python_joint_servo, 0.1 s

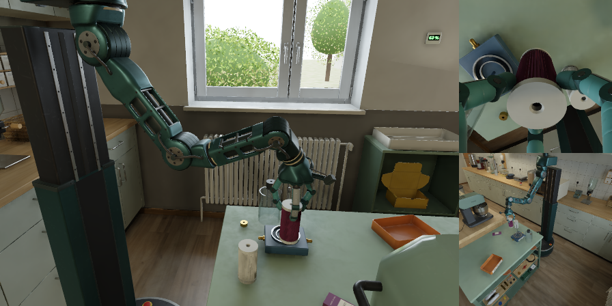R joints -6 31 82 24 -82 144, 587 96 214, -1 0 -100, -70 -71 0, 49, tips 0 -32 151, 29 17 152, -29 17 152. Torso joints 812. Base. Camera 680 -601 640, -35 87 -35, 93 38 0
arm.servo_j([-0.099, 0.544, 1.438, 0.427, -1.428, 2.511])
arm.gripper.move(0.049)
arm.move_thumb(0.000, -0.032, 0.151)
arm.move_index(0.029, 0.017, 0.152)
arm.move_middle(-0.029, 0.017, 0.152)
torso.move(0.812)
base.move(0.000, 0.000, 0.000)

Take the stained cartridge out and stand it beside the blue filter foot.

arm.servo_j([-0.094, 0.509, 1.286, 0.447, -1.255, 2.423])
arm.gripper.move(0.034)
arm.move_thumb(0.000, -0.018, 0.147)
arm.move_index(0.010, 0.005, 0.144)
arm.move_middle(-0.010, 0.005, 0.144)
